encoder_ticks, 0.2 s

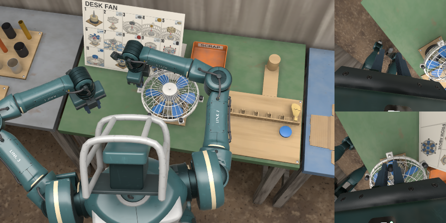R joints 96 18 -91 80 -85 93 -7, 507 -51 182, -1 -1 -100, 93 -36 0, 14. L joints 118 36 -106 110 -69 84 -91, 407 126 228, 1 1 -100, 33 -94 0, 29. Torso joints 380. Base. Camera -296 -85 1574, 43 -3 -90, -15 -99 -4
3140,2250,1018,2956,1084,3107,1968,14,3390,2463,839,3305,1259,3000,1014,29,380,0,0,2048

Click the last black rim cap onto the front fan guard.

3123,2225,1012,2928,1070,3089,1941,0,3390,2463,839,3305,1259,3000,1014,29,380,0,0,2048
